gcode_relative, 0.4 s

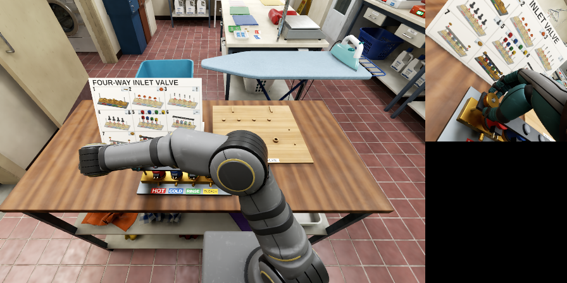R 357 408 969, 4 -1 -100, 99 -16 4, 26, tips 12 20 104, 21 58 106, 5 58 106. Base. Camera 17 161 1480, 65 0 -76, 1 -100 0

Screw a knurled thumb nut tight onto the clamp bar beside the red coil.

G91 G1 X0.2 Y0.1 Z0.2 A-0.3 B0.2 C31.2 S36.3
M100 (thumb) 0.6 -3.8 0.0
M100 (index) -1.1 6.3 -0.2
M100 (middle) 0.0 3.3 -1.0
